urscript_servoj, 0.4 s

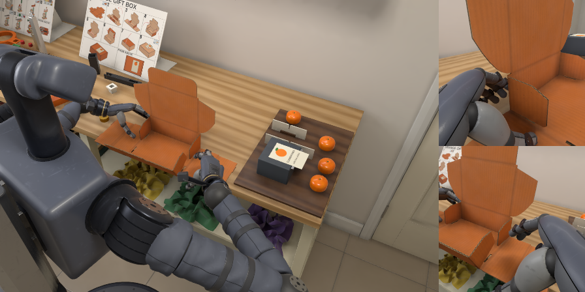R joints 42 56 -72 129 19 -27 76, 422 -33 901, 5 64 -77, 86 36 36, 87, tips 15 -5 125, 23 96 126, 6 99 126, -10 40 66, -22 39 60. L joints 1 33 12 88 98 -65 -34, 500 306 827, 10 -71 -70, -89 25 -38, 73, tips 24 -7 125, 20 -99 125, 4 -92 125, -12 -89 122, -27 -90 109. Torso joints 672. Base. Camera -170 -604 1815, 56 45 -70, 64 -77 2
servoj([0.7273, 0.9832, -1.2595, 2.2596, 0.3329, -0.4736, 1.3179]) # right
rq_move(24) # right
set_thumb([0.015, -0.005, 0.125]) # right
set_index([0.023, 0.096, 0.126]) # right
set_middle([0.006, 0.099, 0.126]) # right
set_ring([-0.010, 0.040, 0.066]) # right
set_little([-0.022, 0.039, 0.060]) # right
servoj([0.0154, 0.5832, 0.2106, 1.5331, 1.7188, -1.1326, -0.5905]) # left
rq_move(61) # left
set_thumb([0.024, -0.007, 0.125]) # left
set_index([0.020, -0.099, 0.125]) # left
set_middle([0.004, -0.092, 0.125]) # left
set_ring([-0.012, -0.089, 0.122]) # left
set_little([-0.027, -0.090, 0.109]) # left
set_torso([0.672])
set_base([0.000, 0.000, 0.0000])

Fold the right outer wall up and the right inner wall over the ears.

servoj([0.1875, 0.9194, -0.9365, 1.9423, 0.1079, 0.1845, 1.5015]) # right
rq_move(53) # right
set_thumb([0.015, 0.001, 0.124]) # right
set_index([0.023, 0.092, 0.125]) # right
set_middle([0.006, 0.092, 0.126]) # right
set_little([-0.021, 0.038, 0.060]) # right
servoj([0.0093, 0.5714, 0.2067, 1.5212, 1.7159, -1.1314, -0.6175]) # left
rq_move(48) # left
set_thumb([0.015, 0.000, 0.124]) # left
set_index([0.021, -0.093, 0.126]) # left
set_middle([0.004, -0.093, 0.125]) # left
set_ring([-0.013, -0.089, 0.122]) # left
set_base([0.000, 0.000, 0.0002])
